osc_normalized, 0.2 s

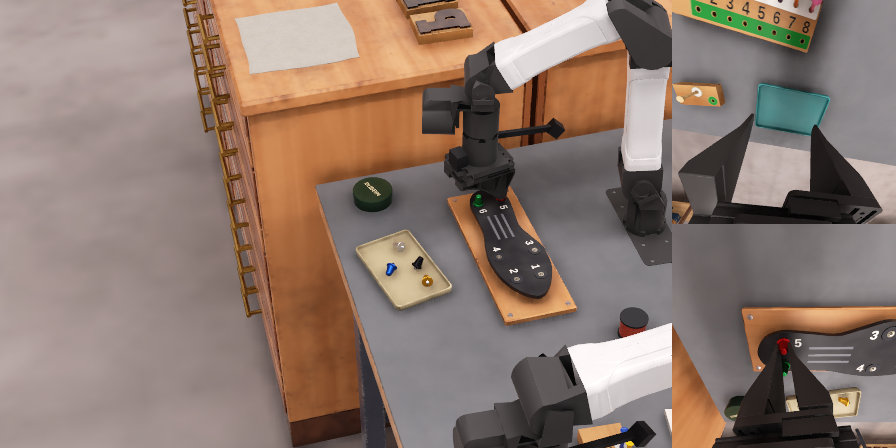R 289 -376 834, 1 0 -100, -25 97 -1, 12. L 396 295 889, 1 -4 -100, -4 100 -4, 75. Camera 725 1032 2048, -8 -75 -66, -99 16 -6

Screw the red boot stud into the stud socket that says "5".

[0.000, -0.005, 0.000, 0.001, -0.011, -0.691, 0.96, 0.000, 0.000, 0.000, 0.000, 0.000, 0.000, -1.00]
